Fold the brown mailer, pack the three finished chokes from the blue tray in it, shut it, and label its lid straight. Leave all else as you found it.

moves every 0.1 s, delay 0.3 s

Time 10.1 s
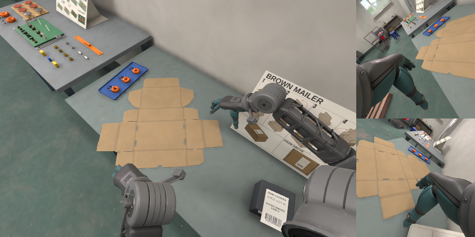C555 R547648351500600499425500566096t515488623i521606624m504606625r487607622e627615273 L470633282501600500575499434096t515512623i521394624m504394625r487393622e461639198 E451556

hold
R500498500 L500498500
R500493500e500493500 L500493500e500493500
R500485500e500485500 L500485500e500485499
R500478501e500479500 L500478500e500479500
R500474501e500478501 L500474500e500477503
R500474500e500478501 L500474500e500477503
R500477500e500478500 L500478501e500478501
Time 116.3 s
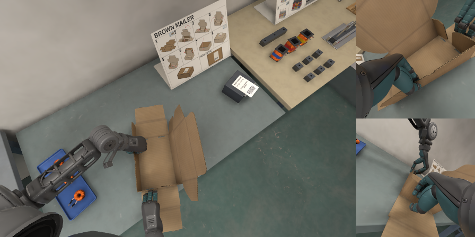C568 R470695236493591542484458589027t515526624i521568625m504568625r488569622e560639156 L454692286480598496404480482000t515469623i520458623m503456623r488456621e380626221 E526569

R515506462507499469500
R516507462507499467500e488498488
R516507463507499467500
R516508464507498468500
R517509463507498468500
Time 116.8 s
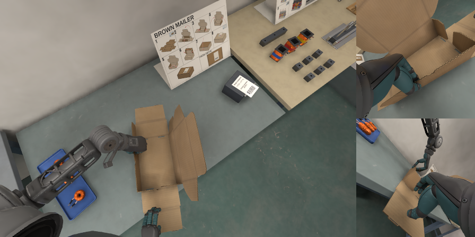C568 R480697213532580551463461584060t515509624i521584625m504584625r488585622e557636147 L454692286480598497404480482000t515469623i520458623m503456623r488456621e380626221 E526569

R517510464507499468500
R517512464507499468500
R516516466507499469500
R510526475505499478500e469505509
R502536487502500488500e461508517
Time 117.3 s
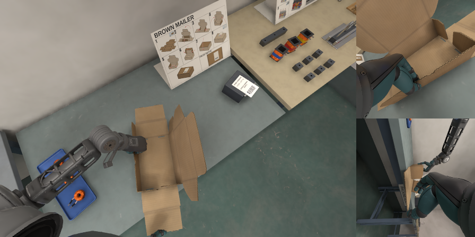C568 R489699197564546561444475579060t515509624i521584625m504584625r488585622e549635142 L454692286480598497404480482000t515469623i520458623m503456623r488456621e380626221 E526569

R499540498501501493500
R498536510
R497528523499500499500
R499515535
R500503536
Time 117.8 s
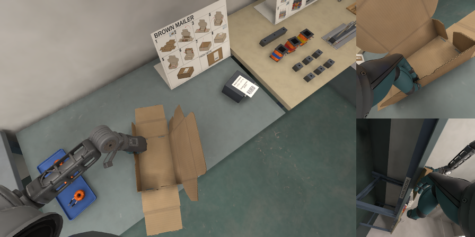C568 R492716190574520564437487577060t515509624i521584625m504584625r488585622e528638151 L454692286480598497404480482000t515469623i520458623m503456623r488456621e380626221 E526569

R501492522
R501484507
R500476499e527500488
R500470500500500502500
R498465504499500508500
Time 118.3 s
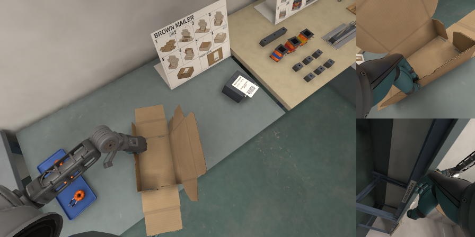C568 R491716203574521564437488577060t515509624i521584625m504584625r488585622e531640154 L454692286480598497404480482000t515469623i520458623m503456623r488456621e380626221 E526569

R497462507498500514500
R496460512498500516500e532494489
R495461517498500517500r499500499e528495494
R494464522498500518500e523496498
R494467524498500518500
